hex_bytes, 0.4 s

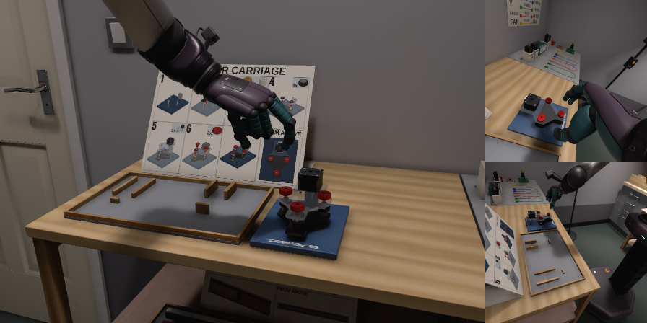R 33 207 693, 27 94 21, 89 -16 -42, 60, tips 15 9 124, 24 84 125, 7 84 125, -10 40 66, -21 39 59. Camera 388, -1 33 94, 100 2 0

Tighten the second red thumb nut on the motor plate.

7F07F27D57F3832799617800800800800800800800800800800800800800800800
